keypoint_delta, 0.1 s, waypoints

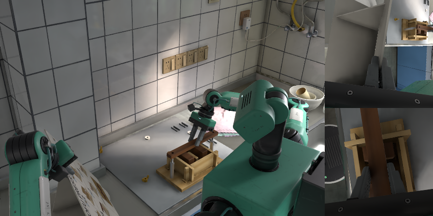R 149 888 1285, -35 88 -31, -65 1 76, 29. L -245 617 744, 19 78 59, 76 -50 42, 3. Base. Camera 1048, 1 49 87, 100 -1 0

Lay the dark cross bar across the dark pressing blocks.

R501521500480501522518500477 L500499500498502497504498501 B500500500
